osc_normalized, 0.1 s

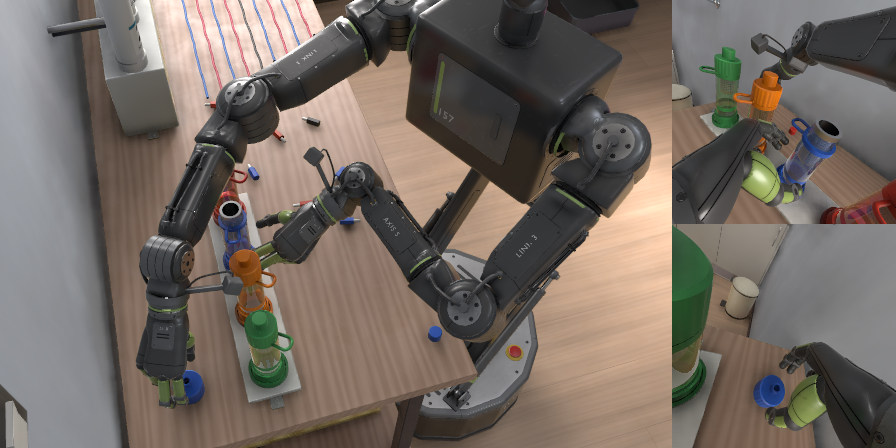R 680 -71 57, -1 0 -100, 76 65 0, 60, tips 15 9 124, 24 84 125, 6 85 125, -10 40 66, -21 39 60. L 437 -181 98, 40 -71 -58, -87 -49 0, 60, tips 15 -9 124, 24 -84 125, 7 -85 126, -10 -40 66, -21 -39 60. Base. Camera 810 429 1120, -40 -42 -81, -73 68 0

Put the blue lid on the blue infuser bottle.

[0.000, 0.000, 0.000, 0.000, 0.000, 0.000, -0.25, 0.000, 0.000, 0.000, 0.000, 0.000, 0.000, 0.000, 0.000, 0.000, 0.000, 0.000, 0.000, 0.000, 0.000, 0.000, 0.032, -0.050, -0.039, 0.000, 0.000, 0.000, -0.25, 0.000, 0.000, 0.000, 0.000, 0.000, 0.000, 0.000, 0.000, 0.000, 0.000, 0.000, 0.000, 0.000, 0.000, 0.000, 0.000, 0.000, 0.000]
